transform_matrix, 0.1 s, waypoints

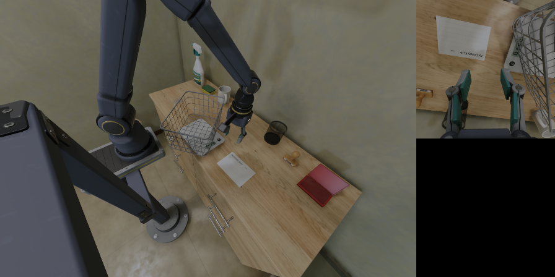R 441 -157 162, -2 5 -100, -30 95 5, 50. Camera 153 -397 582, 36 52 -77, 82 -57 0
matrix: -0.955 -0.296 -0.018 0.441 -0.296 0.954 0.048 -0.157 0.003 0.051 -0.999 0.162; gripper: 0.050

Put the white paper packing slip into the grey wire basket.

matrix: -0.974 -0.225 -0.008 0.437 -0.226 0.974 0.030 -0.176 0.001 0.031 -1.000 0.142
